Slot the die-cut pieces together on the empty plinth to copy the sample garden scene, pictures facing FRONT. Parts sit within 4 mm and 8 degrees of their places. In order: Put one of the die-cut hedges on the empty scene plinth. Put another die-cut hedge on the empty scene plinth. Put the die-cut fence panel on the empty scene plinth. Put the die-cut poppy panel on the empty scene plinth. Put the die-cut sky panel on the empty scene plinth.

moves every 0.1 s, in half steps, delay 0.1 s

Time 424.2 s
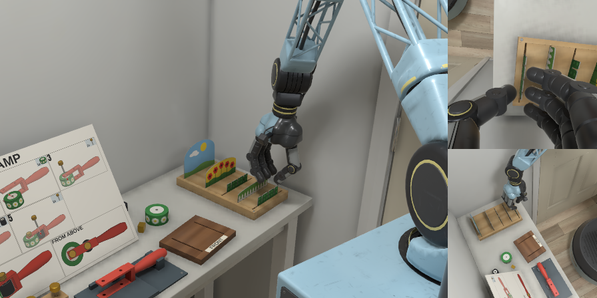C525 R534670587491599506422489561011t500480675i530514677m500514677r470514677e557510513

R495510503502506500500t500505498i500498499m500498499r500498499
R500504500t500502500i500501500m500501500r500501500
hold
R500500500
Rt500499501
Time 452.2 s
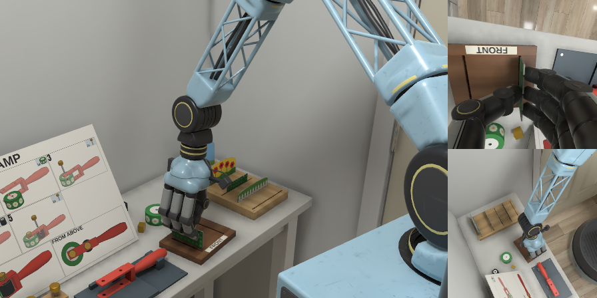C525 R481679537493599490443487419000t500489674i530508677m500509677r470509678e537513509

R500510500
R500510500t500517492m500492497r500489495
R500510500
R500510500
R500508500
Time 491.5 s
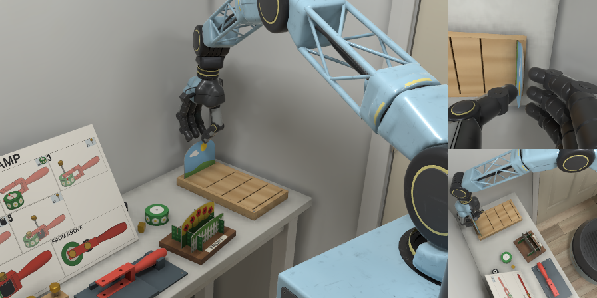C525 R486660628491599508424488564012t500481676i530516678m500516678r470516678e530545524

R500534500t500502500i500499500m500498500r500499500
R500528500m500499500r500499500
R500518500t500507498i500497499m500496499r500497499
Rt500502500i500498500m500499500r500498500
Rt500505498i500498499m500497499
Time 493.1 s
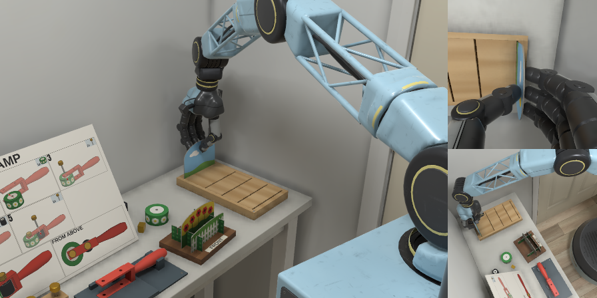C525 R486668628491599508425488565000t500488675i530510678m500510678r470510678e530550525

R500498500i500490496m500489495
R500490500
R500478500
R500464500
R500454500
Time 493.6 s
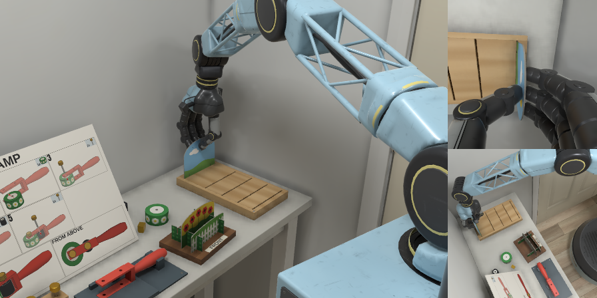C525 R486665628491599508425488565000t500490675i530509677m500509678r470510678e530549525

R500458500
R500472498
R500488500
hold
hold
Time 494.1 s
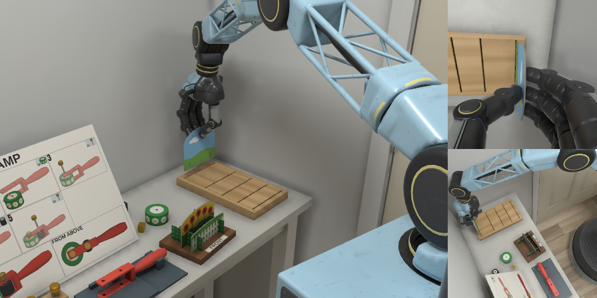C525 R486657628491599508425488565000t500490675i530509677m500509678r470510678e530544523

R502490492
R500478482500498500500e494468484
R499470456
R499470432500498500500
R500470411500496500500
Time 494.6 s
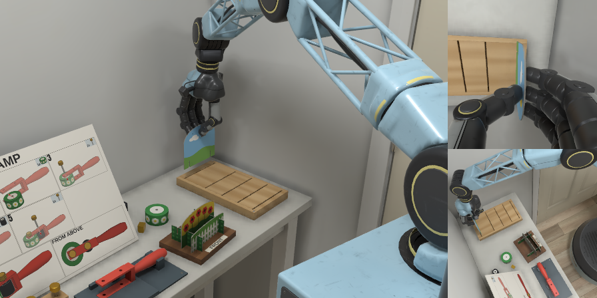C525 R486654624491599508424488564000t500490675i530509677m500509678r470510678e530537520

R498474401500494500500
R497480396500496500500
R495484396500496500500
R495484396500496500500
R497486396500494500500
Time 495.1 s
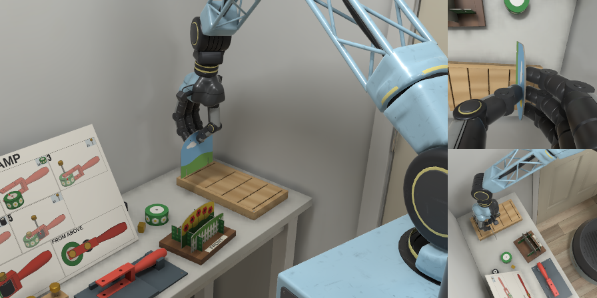C525 R485648598490599509422486561000t500490675i530509677m500509678r470509678e530513505

R495488396
R495488398498496501500
R495488398498496501500
R497490398500496500500
R495492404500496500500
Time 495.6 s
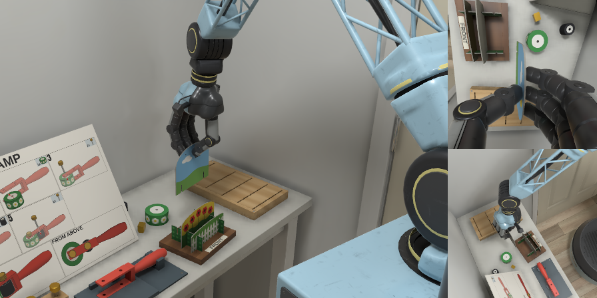C525 R483644570488599509420485558000t500490675i530509677m500509678r470509678e531496490

R493492414500496500500
R497496439
R500500461498498500500
R500502484
hold
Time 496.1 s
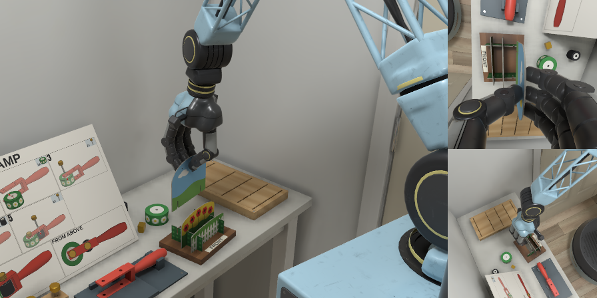C525 R482643550487599510418484555000t500490675i530509677m500509678r470509678e532488480

R500500500
hold
hold
R500510500t500518491m500489495r500489495
R500522500498500500500
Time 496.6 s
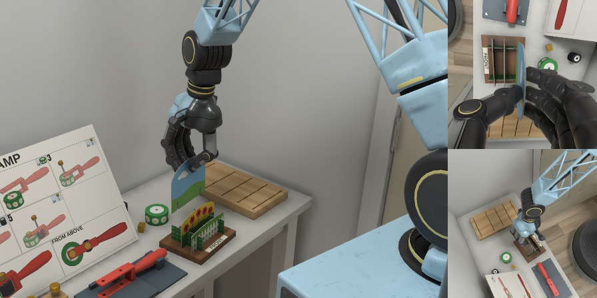C525 R482643550487599509418484555000t500490675i530509677m500509678r470509678e532488480

R500534502
R500538502
R500534500
R500526500
R500514500
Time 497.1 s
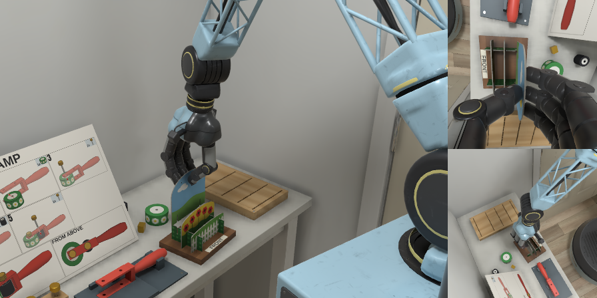C525 R482652550488599508418485555000t500490675i530509677m500509678r470509677e529493484

hold
hold
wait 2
R500504500
R500506500
R500506500
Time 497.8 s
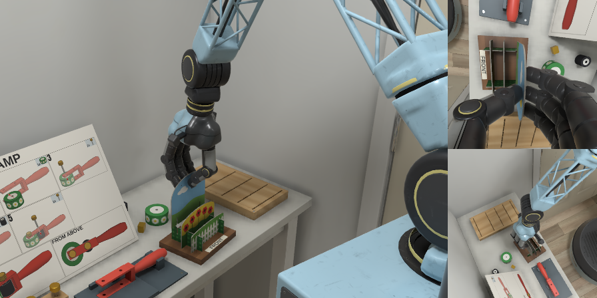C525 R482654550488599509418485555000t500490675i530509677m500509678r470509677e529494486

R500506500
R500510498
R500512500
R500510500
R500510500
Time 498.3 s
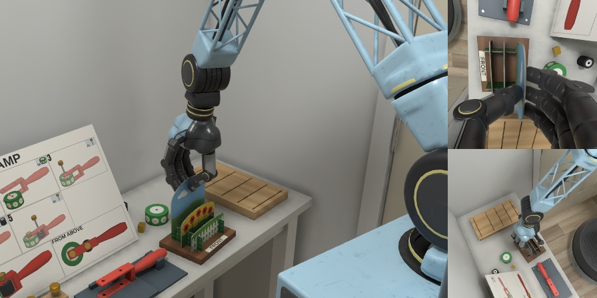C525 R482656550488599509418485555000t500490675i530509677m500509678r470509677e528495487

R502512500
R502512500
R500510500
R500510498
R500512500
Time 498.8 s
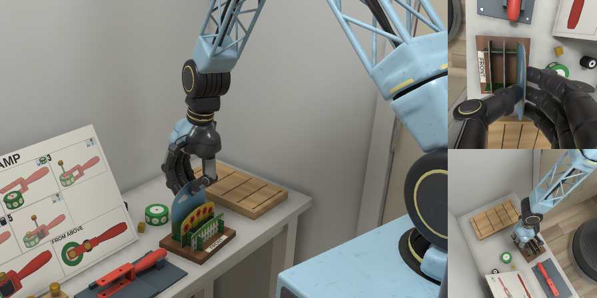C525 R482659550488599508418485555000t500490675i530509677m500509678r470509677e527497488

R500512500
R500510500
R500510500
R500512500
R500512500
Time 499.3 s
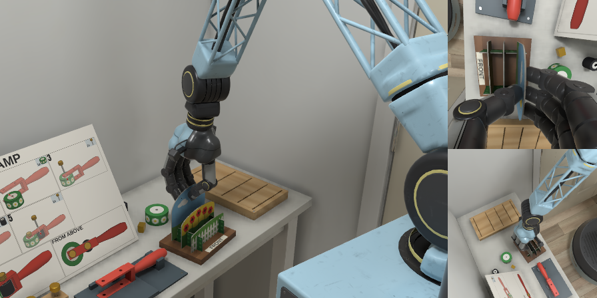C525 R482662550488599509418485555000t500490675i530509677m500509678r470509677e527499490

R500512498t500517492m500488495r500490496
R500510500
R500508500
R500506500
R500500500
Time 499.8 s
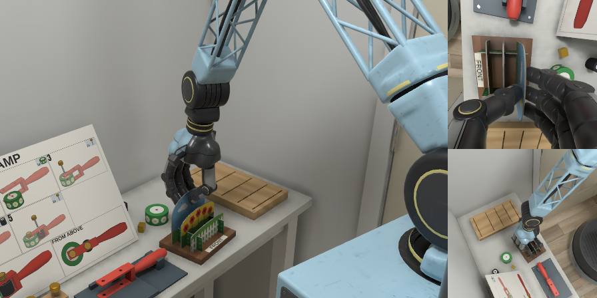C525 R482665550488599509418485555000t500490675i530509677m500509678r470509677e526501491

hold
R500500500
hold
hold
hold
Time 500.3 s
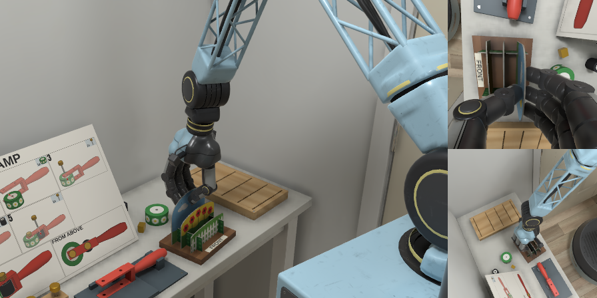C525 R482665550488599508418485555000t500490675i530509677m500509678r470509677e526501491

Rt500515493i500491496m500490495r500491496
Rt500507497i500496498m500495498r500496498
Rt500499500i500501500m500500501r500501500
Rm500501500
Rt500499500i500501500
Ri500501500m500501499r500501500
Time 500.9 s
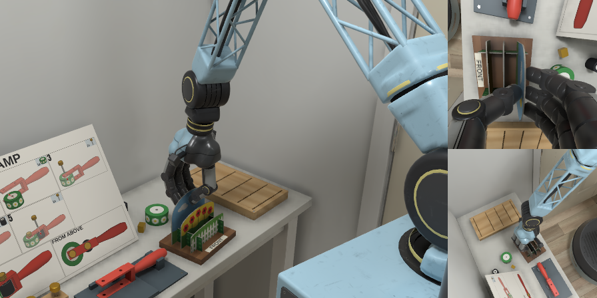C525 R482665550488599509418485555000t500488675i530511678m500511678r470511678e526501491

Rt500498500i500502500m500502500r500502500
Rt500495500i500505500m500505500r500505500
Rt500493500m500505500
Rt500495500
hold
R500490500r500501500
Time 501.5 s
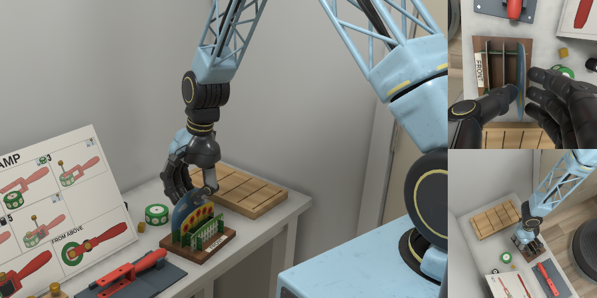C525 R482665550488599509418485555011t500482676i530516678m500516678r470516678e526501491

R500476500
R502452499
R507430496t500499500i500502500m500501500r500502500
R522414487t500497500i500503500m500503500r500503500
R540414473t500499500i500501500m500501500r500501500
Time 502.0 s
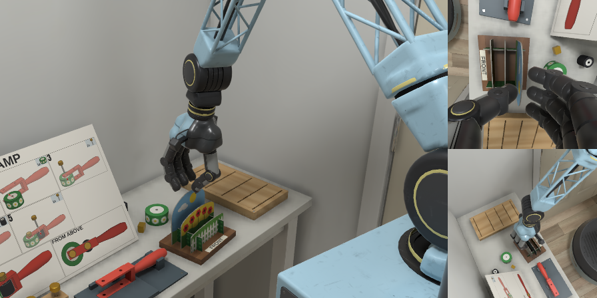C525 R483653549487599509418485555012t500481676i530517678m500517678r470517678e529495486

R555428462t500496500i500504500m500504500r500504500
R565446456t500499500i500501500m500501500r500501500
R556466465t500495500i500505500m500504500r500504500
R539480475t500495500i500505500m500505500r500505500
R520492486
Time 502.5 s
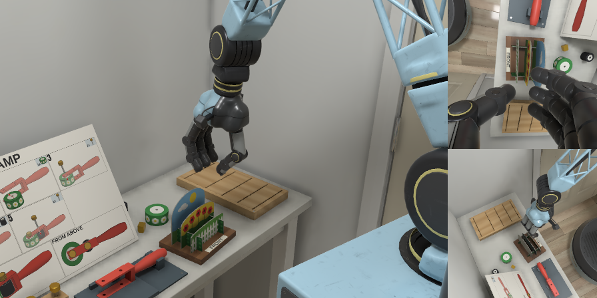C525 R497638540487599509418484555020t500477676i530521678m500521678r470521678e542480473

R507500496499500498500
hold
hold
hold
hold
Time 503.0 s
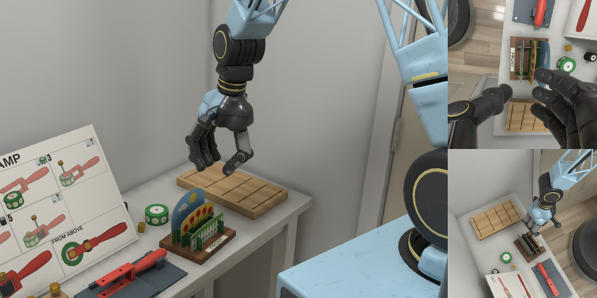C525 R498637539488599509418485555028t500474676i530525678m500525678r470525678e544478472

hold
hold
hold
hold
hold
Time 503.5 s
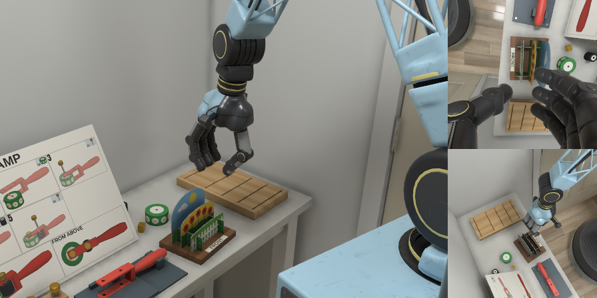C525 R498638539488599509418485555028t500474676i530525678m500525678r470525678e544479472

hold
hold
hold
hold
hold
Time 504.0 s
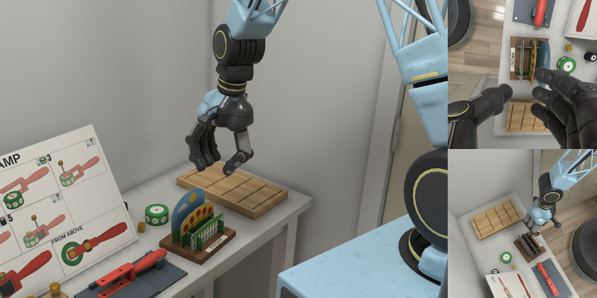C525 R498638539488599509418485555028t500474676i530525678m500525678r470525678e544479472

done
